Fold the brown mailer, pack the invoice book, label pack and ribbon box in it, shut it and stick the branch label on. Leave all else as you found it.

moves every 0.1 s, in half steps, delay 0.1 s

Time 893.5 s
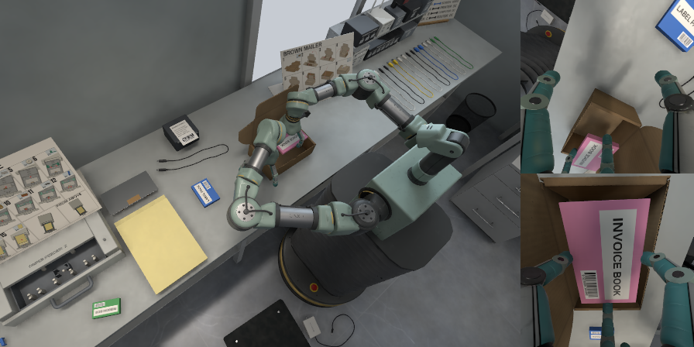C561 R559766439500600500514500401104t500438647i552530648m449530648e625701464 L533756396500600500401500485142t500582647i570459647m430459647e515710330

R503516497
R504538496
R506566494
R506586497
R504598499
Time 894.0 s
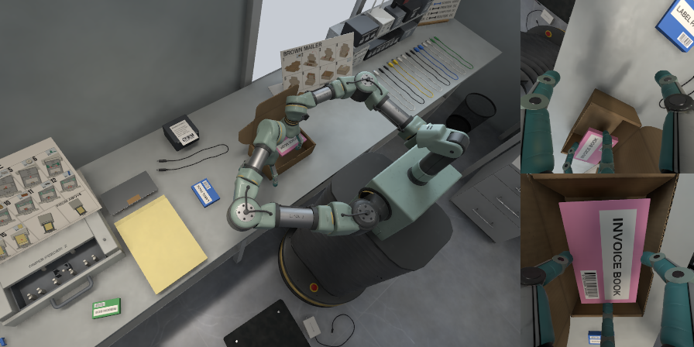C561 R559772439500600500514500401104t500438647i552530648m449530648e625704464 L533756396500600500401500485142t500582647i570459647m430459647e515710330

R504600499t501515500i479485498
R504584499
R504564499
R503542500
R503528500t501512500i484489499m513493500
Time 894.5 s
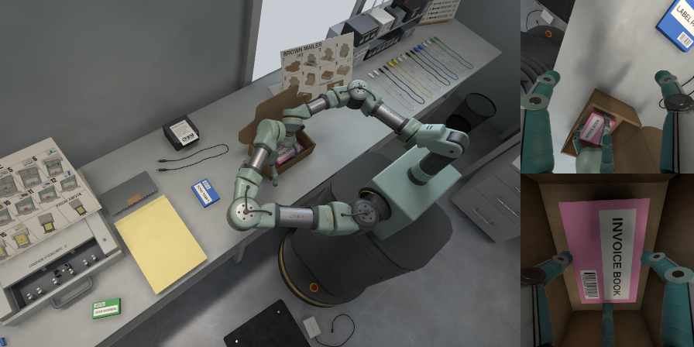C561 R559789439500600500514500401104t500438647i552530648m450530648e624716464 L533756396500600500401500485142t500582647i570459647m430459647e515710330

R503516500t500504500i494496500m505498500
Rt500499500i501500500m499500500
Rt500498500i502501500m498501500
Rt500497500i502502500m497502500
Rt500496500i503502500m496502500
